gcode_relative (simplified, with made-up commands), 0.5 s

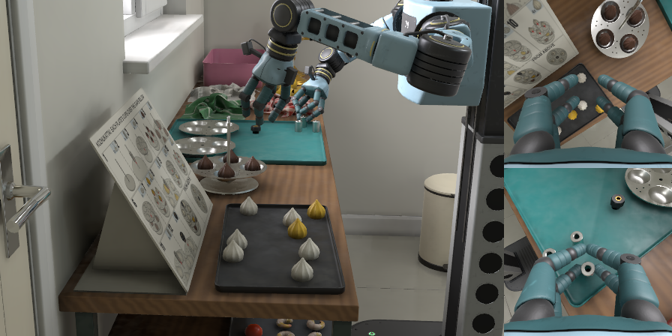R 354 -439 48, 42 60 -68, 82 -57 0, 0, tips 18 -9 128, 19 5 126, -19 16 131, -19 -16 131. L 459 308 221, 28 -19 -94, -58 -82 -1, 26, tips 19 21 131, 19 -21 131, -19 -21 131, -19 21 131. Base. Camera 407 1781 564, 4 -95 -30, -100 -5 1

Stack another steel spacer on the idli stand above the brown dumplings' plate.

T1 G91 G1 X15.8 Y46.5 Z57.7
T2 G91 G1 X0.0 Y-0.3 Z0.1 A0.0 B0.0 C0.0 S26.2
